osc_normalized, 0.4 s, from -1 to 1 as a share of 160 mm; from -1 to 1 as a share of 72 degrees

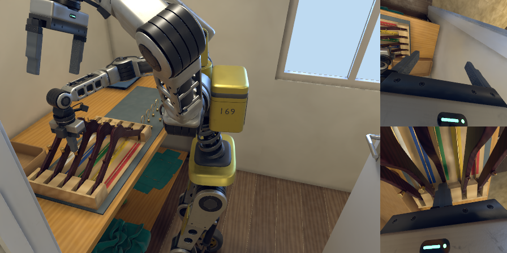R 485 55 536, 0 0 -100, -98 19 0, 0. L 299 305 958, 19 35 -92, 12 92 37, 110. Base. Camera -26 798 1166, 8 -83 -56, -99 -10 0

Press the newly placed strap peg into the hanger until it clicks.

[-0.016, -0.030, 0.284, -0.001, -0.001, 0.000, 0.51, 0.000, 0.000, 0.000, 0.000, 0.000, 0.000, -1.00, 0.000, 0.000, 0.000]
